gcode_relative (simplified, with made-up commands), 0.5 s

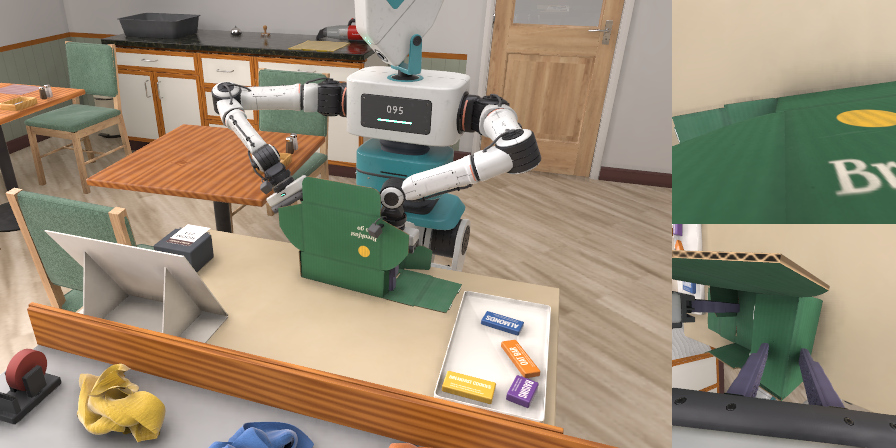R 367 -134 83, 1 59 -81, -2 -81 -59, 48. L 411 94 15, 0 0 -100, -2 -100 0, 2. Base. Camera 1638 511 845, -81 -38 -45, -42 91 -1

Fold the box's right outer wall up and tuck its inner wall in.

T1 G91 G1 X0.9 Y8.7 Z-18.3 A-27.1 B0.1 C-0.2 S45.1
T2 G91 G1 X0.0 Y0.0 Z0.0 A0.0 B0.0 C0.0 S3.4
